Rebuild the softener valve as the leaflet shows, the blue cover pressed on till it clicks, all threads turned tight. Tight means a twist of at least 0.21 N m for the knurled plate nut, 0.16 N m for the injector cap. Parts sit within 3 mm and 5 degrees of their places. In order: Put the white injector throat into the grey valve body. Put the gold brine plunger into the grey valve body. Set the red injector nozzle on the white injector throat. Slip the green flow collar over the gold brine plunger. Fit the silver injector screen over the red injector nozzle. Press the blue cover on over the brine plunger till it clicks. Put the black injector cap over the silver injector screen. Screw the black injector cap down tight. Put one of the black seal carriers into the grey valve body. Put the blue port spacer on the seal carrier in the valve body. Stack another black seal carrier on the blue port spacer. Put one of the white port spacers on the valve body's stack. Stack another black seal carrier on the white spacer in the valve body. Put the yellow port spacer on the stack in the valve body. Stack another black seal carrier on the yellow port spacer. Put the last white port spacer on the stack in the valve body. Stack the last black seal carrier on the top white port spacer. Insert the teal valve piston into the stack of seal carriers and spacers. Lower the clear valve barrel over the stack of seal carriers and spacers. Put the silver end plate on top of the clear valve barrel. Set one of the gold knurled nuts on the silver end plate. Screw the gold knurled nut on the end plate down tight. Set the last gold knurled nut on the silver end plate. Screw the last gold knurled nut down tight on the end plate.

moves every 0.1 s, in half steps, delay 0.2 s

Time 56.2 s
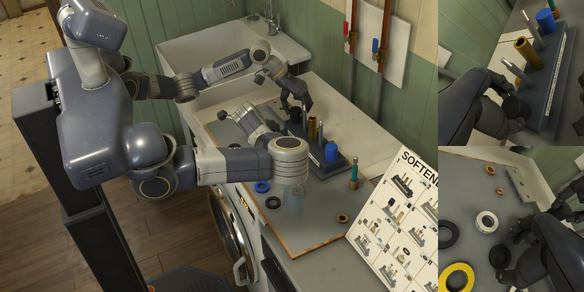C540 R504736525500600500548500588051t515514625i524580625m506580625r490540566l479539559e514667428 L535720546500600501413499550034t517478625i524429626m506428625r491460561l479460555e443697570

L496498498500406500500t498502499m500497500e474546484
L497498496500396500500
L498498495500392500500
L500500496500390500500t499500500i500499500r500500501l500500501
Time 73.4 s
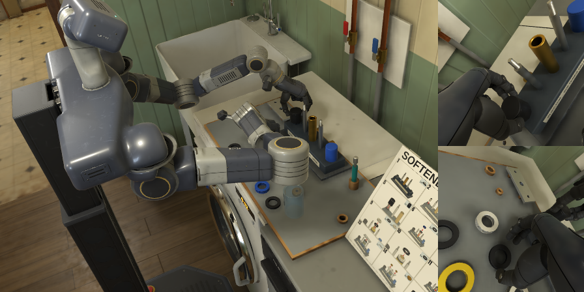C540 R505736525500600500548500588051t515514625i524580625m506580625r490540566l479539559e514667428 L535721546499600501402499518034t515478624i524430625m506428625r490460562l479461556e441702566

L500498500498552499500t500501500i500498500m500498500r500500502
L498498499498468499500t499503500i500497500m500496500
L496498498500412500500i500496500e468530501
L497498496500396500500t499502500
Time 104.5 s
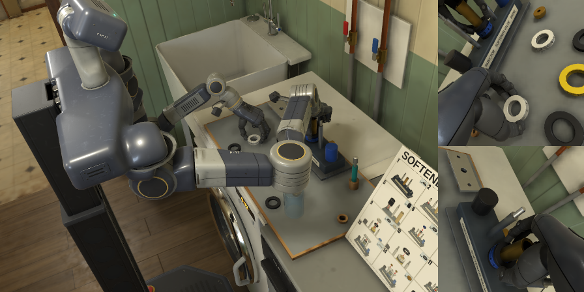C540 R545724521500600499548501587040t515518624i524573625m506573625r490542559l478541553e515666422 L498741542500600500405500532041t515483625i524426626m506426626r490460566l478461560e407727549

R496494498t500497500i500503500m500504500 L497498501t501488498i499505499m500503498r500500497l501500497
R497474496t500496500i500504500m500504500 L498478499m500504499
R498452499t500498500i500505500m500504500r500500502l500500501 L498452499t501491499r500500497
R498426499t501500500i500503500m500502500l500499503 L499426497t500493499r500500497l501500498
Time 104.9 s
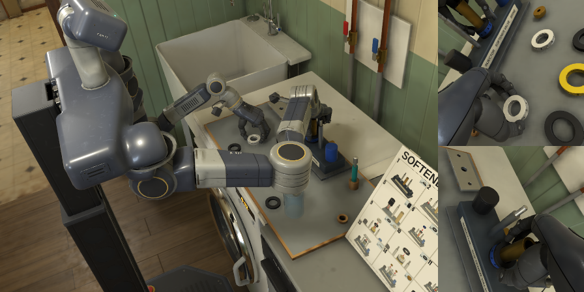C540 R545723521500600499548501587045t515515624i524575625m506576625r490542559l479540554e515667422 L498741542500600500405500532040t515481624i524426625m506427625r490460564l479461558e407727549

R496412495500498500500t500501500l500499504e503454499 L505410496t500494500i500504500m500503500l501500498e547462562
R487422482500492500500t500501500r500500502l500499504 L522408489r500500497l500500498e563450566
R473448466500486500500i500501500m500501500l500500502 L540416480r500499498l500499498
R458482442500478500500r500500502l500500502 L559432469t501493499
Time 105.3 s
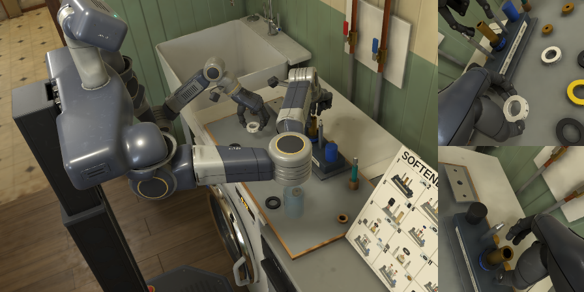C540 R545710520501600499548501588049t515514624i524579625m506579625r490542561l478539556e515660421 L498727542500600500405500532040t515482624i524426625m506427625r490460561l479461555e413722558

R446508425500470500500r500500502 L574446462
R444522417499466502500t500499500l501500501e483528415 L579454460r499498499l500499499
R441524418501466503500r500500502e478530421 L581456461
R440522420501466503500r500499501e471534420 L580456463t501492499i499505499m500503499
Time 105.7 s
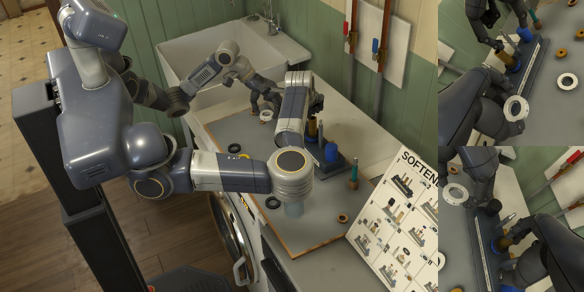C540 R535705507501600499530501595050t515514624i524580625m506579625r490542563l478539559e514659408 L513710535499600500405499532040t515481625i524426626m506427626r490459559l479460554e431710566

R438522419500466500500e466538426 L579456464t501491499m500504499r500499499l500500499
R438524419499466502500r500499501e462534429 L580460463r500499498
R439522421499468502500 L577464463t501491498l500499499
R440522420499468502500r500499501 L566492469l500499499
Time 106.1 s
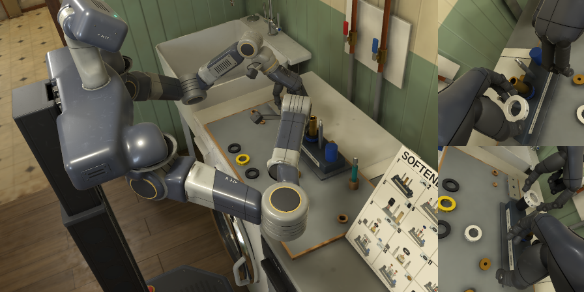C540 R523710490501600500506500600051t515514624i524580625m506580625r490541565l479539560e508666390 L531701527499600500405499533040t515481625i524427626m506427626r490458558l478459552e449697564

R441524422499466502500 L549520478
R446534430499470502500e451536452 L526538489
R455546443499474502500e454532458 L508540497
R472568467e466536478 L498528504t500493499m500503499
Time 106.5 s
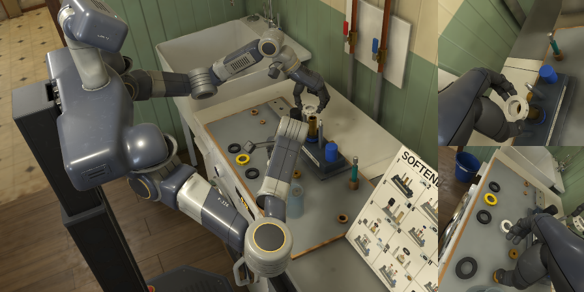C540 R511715472501600500481500598051t515514624i524580625m506580625r490540566l479539560e497673376 L544701521499600500405499533039t515481624i524427626m506427626r490457557l478458551e459689558

R488584489500494500500e478542495 Lt500494499i500504499
R498576499 Lr500500501l501501501
R500556500 Lm500502499
R497528501 Lr500501501
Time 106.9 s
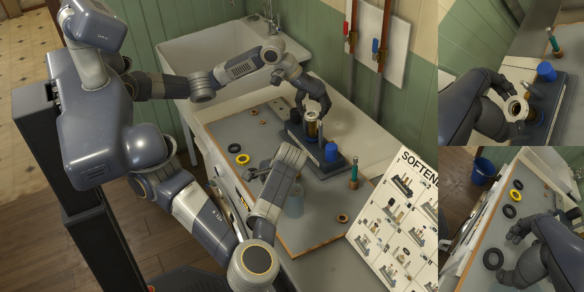C540 R506731466500600500472500596051t515514624i524580625m506580625r490540566l479539560e489682370 L545706521500600500405500532040t515482624i524427625m506427625r490457557l478458551e458692557

R497508501
L497498501
hold
hold
hold
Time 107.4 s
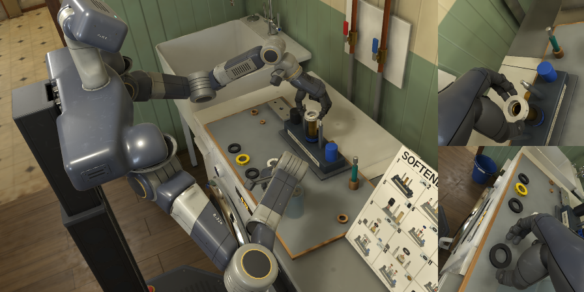C540 R506736466500600500472500596051t515514624i524580625m506580625r490540566l479539560e487686371 L545706521500600500405500532040t515482624i524427625m506427625r490458558l478459552e458692557

hold
hold
R498498504
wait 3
L499500502
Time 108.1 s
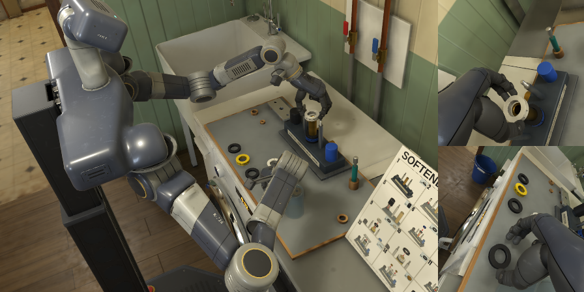C540 R506736467500600500472500596051t515514624i524580625m506580625r490540566l479539560e488686371 L545706521500600500405500532040t515482624i524427625m506427625r490458558l478459552e458692557

L501502503
L499506502
L497510501
L497512501
L497512501
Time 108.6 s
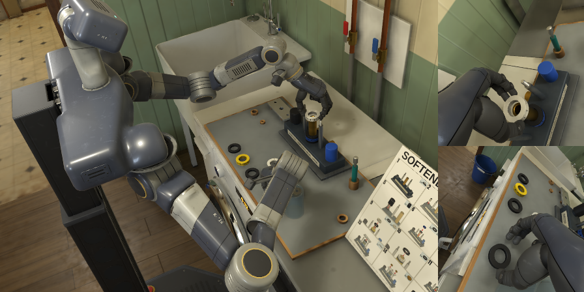C540 R506736467500600500472500596051t515514624i524580625m506580625r490540566l479539560e488686371 L545707521500600500405500532040t515482624i524427625m506427625r490458558l478459552e458692557

hold
hold
hold
R496512498 L498512499t501494500i500503500r500500501l500500501
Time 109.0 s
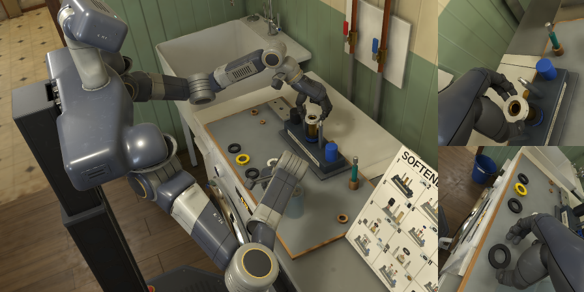C540 R506736467500600500472500596051t515514624i524580625m506580625r490540566l479539560e488686371 L545709521500600500405500532040t515482624i524427625m506427625r490458558l478459552e457693557

R495524497 L498528499t501495500
R495524497 L496542500r500500502l500501502
R496516500t500504500i500496500m500496500 L496546503
R497508501t500505500i500495500m500495500 L497540501m500501500e487516500
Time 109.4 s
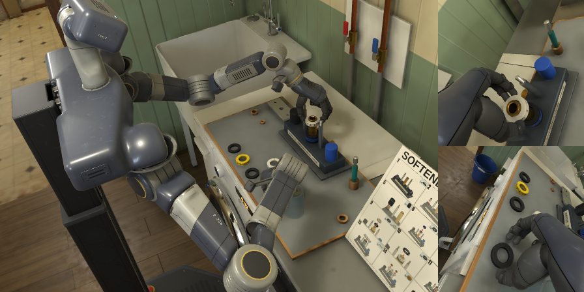C540 R506739466500600500472500596051t515514624i524580625m506580625r490540566l479539560e487687371 L545712521500600500405500533040t515482624i524427625m506427625r490458558l478459553e456695556

R497504501t500505500i500495500m500495500 L497530501t501496500i499502500e490510502
Rt500505500i500495500m500495500 L497516501t500499500i500501500
Ri500495500m500495500 L497506501t500501500i500499500m500499500
Rt500505500i500494500m500495500 Lt500502500i500498500m500498500
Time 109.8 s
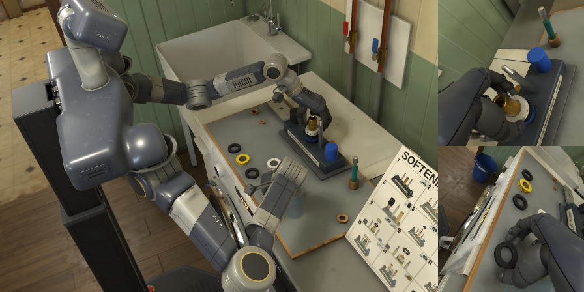C540 R506741466500600500472500596045t515516624i524576625m506575625r490540566l479539560e486688371 L545721521500600500405500532040t515482625i524426626m506427625r490458560l478460554e454699556

Rt500501500i500494500m500500499 L498496499t500503500i500496500m500496500
R498504499i500494500 L498476499t500504500i500496500m500496500
R498506499t500503499i499498499m500498499 L497454501t500502500r500501502l500500501
Rt500506499i499497499m500497500r500500498l500500498 L497428501m500498500r500500502l501501502
